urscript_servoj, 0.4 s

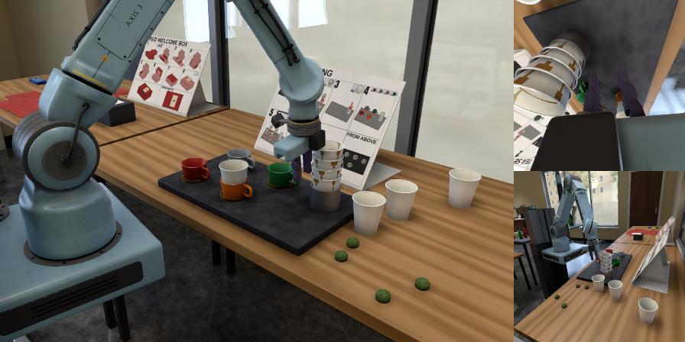R joints 1 34 -16 115 17 33 35, 527 -102 114, 12 2 -99, -98 -18 -12, 24. Torso joints 528. Base. Camera -80 -750 505, 54 74 -41, 80 -59 -1
servoj([0.0210, 0.5876, -0.2811, 2.0085, 0.3005, 0.5698, 0.6057])
rq_move(170)
set_torso([0.528])
set_base([0.000, 0.000, 0.0000])

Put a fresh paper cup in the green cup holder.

servoj([0.2920, 0.7240, -0.1438, 1.7264, 0.1352, 0.7482, 0.1692])
set_base([0.000, 0.000, 0.0001])
